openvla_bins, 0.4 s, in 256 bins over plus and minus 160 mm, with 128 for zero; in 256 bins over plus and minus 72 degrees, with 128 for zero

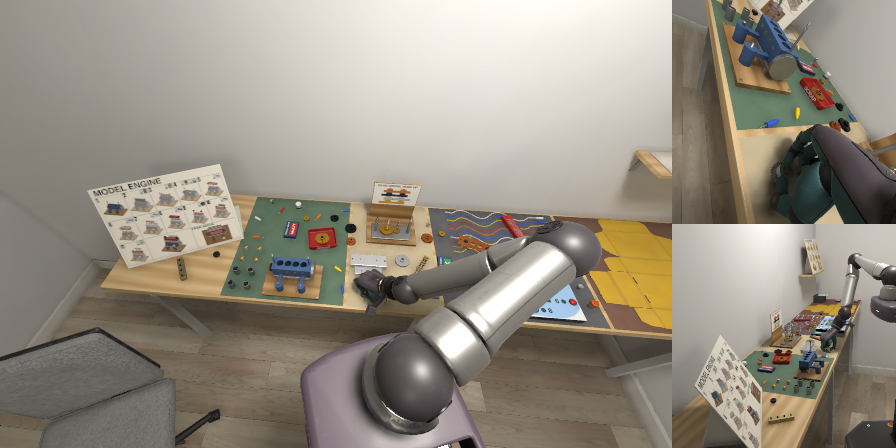R 100 242 931, -2 61 79, -65 -61 46, 6, tips 17 32 106, 18 62 107, 6 43 69, -10 40 62, -21 39 56. Base. Camera 879, 0 -63 -78

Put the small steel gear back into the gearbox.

128 119 117 128 128 128 0 128 130 127 128 127 127 128 128 125 128 128 127 128 128 126 128 128 128
